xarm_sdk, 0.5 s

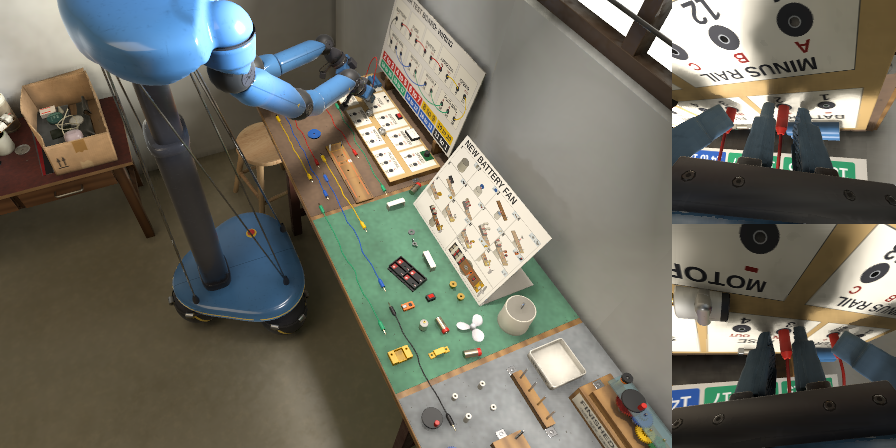R 648 176 50, 54 35 -77, -54 84 1, 21. L 647 262 50, 57 -30 -77, 46 89 0, 21. Base. Camera -70 -1268 1339, 23 56 -80, 93 -37 0
right.set_servo_cartesian([648.1, 175.8, 49.6, 179.6, 39.9, -147.9])
right.set_gripper_position(193)
left.set_servo_cartesian([647.2, 261.6, 50.1, 179.9, 39.8, 152.3])
left.set_gripper_position(193)
base.move(0.0, 0.0, 0.0)

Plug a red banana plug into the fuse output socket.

right.set_servo_cartesian([578.6, 132.2, 79.1, 180.1, 40.3, -147.6])
left.set_servo_cartesian([574.0, 299.0, 79.8, 179.9, 39.9, 152.3])
base.move(0.1, 0.1, 0.0)
